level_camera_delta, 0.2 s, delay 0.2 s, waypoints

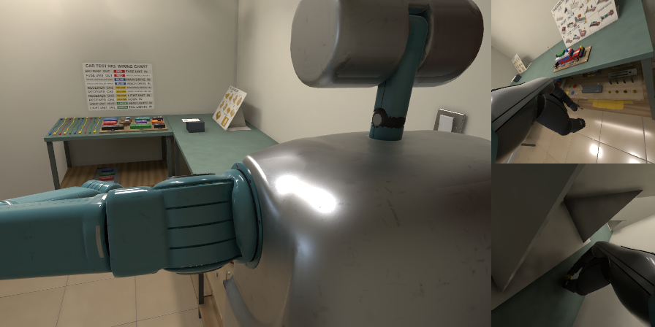R 482 584 1058, 17 97 17, -61 -3 79, 2, tips 15 34 125, 16 58 126, 7 44 74. L -210 492 668, 1 100 1, -44 1 -90, 11, tips 15 -29 124, 15 -64 125, 7 -44 74. Base. Camera 600, 1 35 94, 100 -4 0

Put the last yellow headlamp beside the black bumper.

R500480490500499500498t501505498i501496499m500500495 L500500500500500500499t500500500i500499501 B500500500
